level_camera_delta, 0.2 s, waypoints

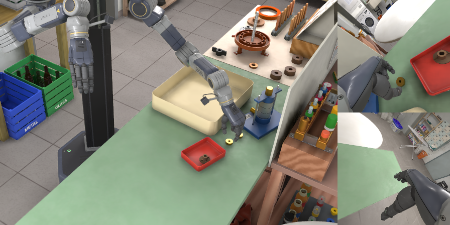R -229 874 1222, 0 100 0, 21 0 -98, 96, tips 15 -12 123, 21 106 124, 4 106 125, -13 107 122, -28 104 102. L 307 1218 1349, 0 100 0, -68 0 73, 26, tips 15 -18 124, 15 -76 126, 6 -43 74, -10 -40 66, -22 -39 60. Base. Camera 1268, 3 64 77, 100 -5 0

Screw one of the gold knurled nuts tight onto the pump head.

R500500500500500500500t500500500 L499510500500500500501t500500500i500500500m500500500r500500500l500500500 B500500500
